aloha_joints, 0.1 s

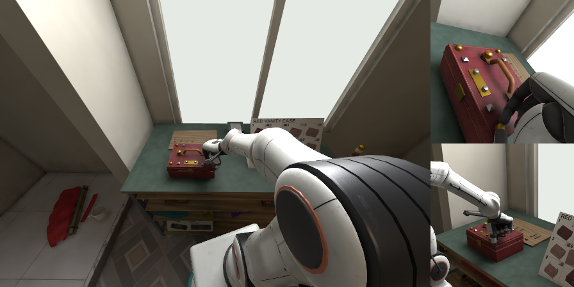R joints 11 -11 139 41 27 -73, 503 3 102, 3 1 -100, 96 28 4, 1, tips 24 49 155, 26 81 157, 9 62 96, -14 59 86, -31 57 77. Torso joints 496. Base. Camera 20 131 709, 70 -22 -67, -30 -95 0
[0.186, -0.191, 2.428, 0.713, 0.464, -1.279, 0.01, 0.024, 0.049, 0.155, 0.026, 0.081, 0.157, 0.009, 0.062, 0.096, -0.014, 0.059, 0.086, -0.031, 0.057, 0.077, 0.496, 0.000, 0.000, 0.000]

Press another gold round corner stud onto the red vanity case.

[0.184, -0.187, 2.433, 0.728, 0.456, -1.291, 0.00, 0.026, 0.058, 0.152, 0.028, 0.073, 0.153, 0.009, 0.063, 0.094, -0.014, 0.060, 0.083, -0.030, 0.058, 0.075, 0.496, 0.000, 0.000, 0.000]
